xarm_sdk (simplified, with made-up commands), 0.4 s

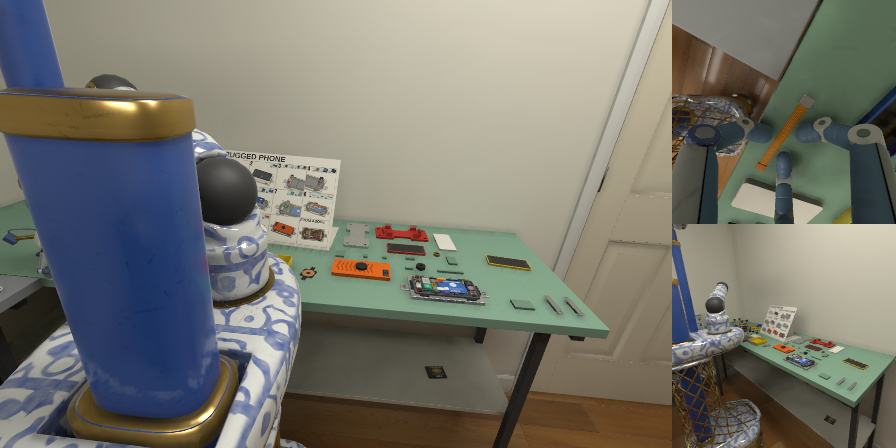R 263 531 0, 1 0 -100, 100 -2 1, 28, tips 0 -22 133, 19 11 133, -19 11 133. Base. Camera -434 -218 504, 92 6 -40, 8 -100 5
arm.set_servo_cartesian([263.1, 531.3, -0.3, 179.6, -0.2, 88.6])
arm.set_gripper_position(168)
arm.move_thumb(0.0, -22.1, 132.7)
arm.move_index(19.0, 10.8, 132.8)
arm.move_middle(-19.2, 11.1, 132.7)
base.move(0.0, 0.0, 0.0)

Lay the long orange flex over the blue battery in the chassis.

arm.set_servo_cartesian([263.1, 531.5, -2.7, 179.6, -0.2, 88.6])
arm.set_gripper_position(85)
arm.move_thumb(0.0, -15.1, 132.6)
arm.move_index(12.4, 7.4, 132.8)
arm.move_middle(-12.2, 7.1, 132.7)
